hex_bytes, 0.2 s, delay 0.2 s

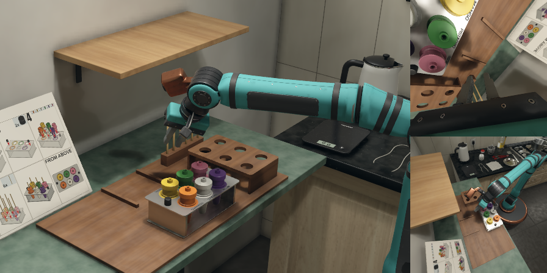R -53 817 1662, -37 85 37, -93 -33 -18, 24. Camera 1885, 2 43 90, 100 -4 0

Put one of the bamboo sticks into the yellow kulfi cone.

6A772E8FA75E6985D7C8A
